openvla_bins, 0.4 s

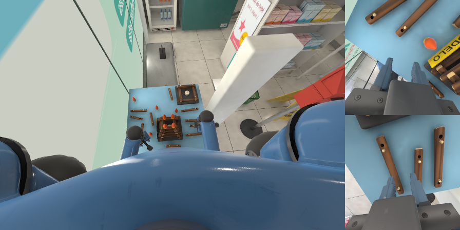R 186 104 835, 0 41 91, -3 -91 41, 33. L -186 182 770, 0 42 91, 80 -54 25, 42. Base. Camera 860, 0 -42 -91

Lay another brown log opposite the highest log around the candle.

122 143 126 127 122 113 89 128 128 128 128 128 128 114 128 128 128
